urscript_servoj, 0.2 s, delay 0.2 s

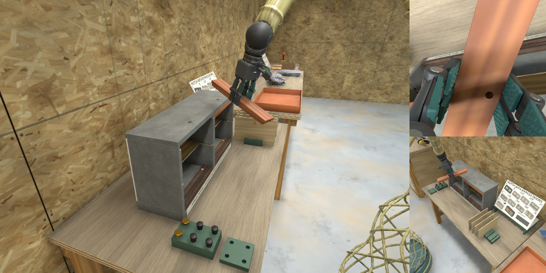R joints 142 19 19 116 107 41 107, 710 -238 393, 22 -22 -95, 69 72 -1, 50. Torso joints 797. Base. Camera 700 654 632, 15 -90 -42, -99 -16 -1
servoj([2.4766, 0.3340, 0.3242, 2.0321, 1.8688, 0.7145, 1.8659])
rq_move(142)
set_torso([0.797])
set_base([0.000, 0.000, 0.0000])

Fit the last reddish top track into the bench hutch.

servoj([2.4060, 0.3131, 0.4044, 1.8832, 2.0778, 0.7948, 1.9831])
rq_move(164)
set_base([0.000, 0.000, 0.0003])
